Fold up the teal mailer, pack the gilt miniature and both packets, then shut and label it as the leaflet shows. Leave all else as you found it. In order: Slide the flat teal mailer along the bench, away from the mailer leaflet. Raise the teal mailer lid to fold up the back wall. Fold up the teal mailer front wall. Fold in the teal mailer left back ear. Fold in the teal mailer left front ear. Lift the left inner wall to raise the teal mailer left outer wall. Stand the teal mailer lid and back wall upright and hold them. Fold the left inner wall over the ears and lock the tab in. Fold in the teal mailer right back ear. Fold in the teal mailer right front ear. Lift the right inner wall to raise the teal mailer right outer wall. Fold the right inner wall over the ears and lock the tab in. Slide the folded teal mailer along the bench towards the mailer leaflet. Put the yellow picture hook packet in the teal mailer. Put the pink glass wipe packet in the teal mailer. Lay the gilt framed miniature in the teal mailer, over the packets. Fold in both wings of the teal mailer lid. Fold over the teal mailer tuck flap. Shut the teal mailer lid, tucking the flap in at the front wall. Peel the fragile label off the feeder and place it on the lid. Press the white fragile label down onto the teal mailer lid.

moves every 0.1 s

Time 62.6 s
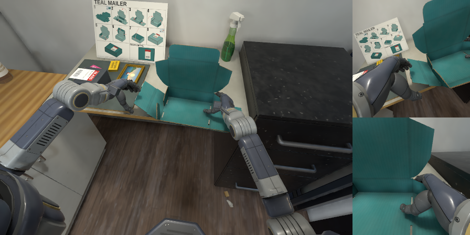C552 R537642374450572549545473585062t523511624i521589625m504587625r488583622l473587610e573632254 L458622360540590517494521403083t515502624i521405625m504405626r487405622l472404607e390603267 E508552

L494521492499478496500
L497508497499491499500
L499503500499498500500
hold
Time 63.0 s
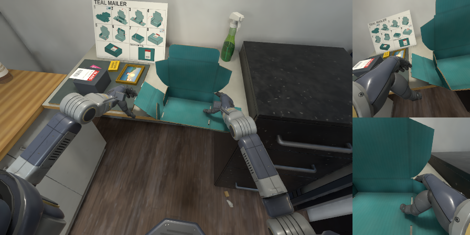C552 R537642374450572549545473585063t523511624i521589625m504587625r488583622l473587610e573632254 L457626359539589523508521403083t515502624i521405625m504405626r487405622l472404607e395612261 E508552

hold
hold
Le490488503
Le481475505
L499500501e479469507
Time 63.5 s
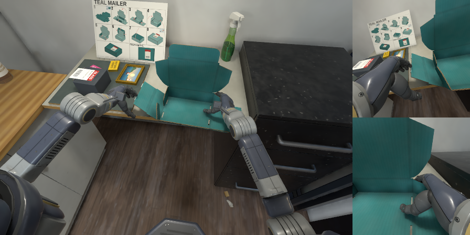C552 R537642374450572549545473585063t523511624i521589625m504587625r488583622l473587610e573632254 L457626359539589522508521403083t515502624i521405625m504405626r487405622l472404607e391607262 E508552

Le480467507
Le482466508
Le484466508
Le487466509
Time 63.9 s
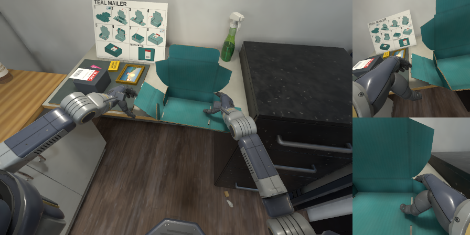C552 R537642374450572549545473585062t523511624i521589625m504587625r488583622l473587610e573632254 L456626359539589522508521403083t515502624i521405625m504405626r487405622l472404607e384592266 E508552

Le491469509
hold
hold
L500502499
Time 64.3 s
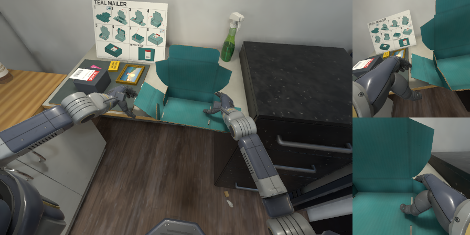C552 R537642374450572549545473585063t523511624i521589625m504587625r488583622l473587610e573632254 L457626359539589522508521403083t515502624i521405625m504405626r487405622l472404607e381584268 E508552

L501512499
L503522498e505517497
L507525497e507521497
L513523495501500501500e510526497
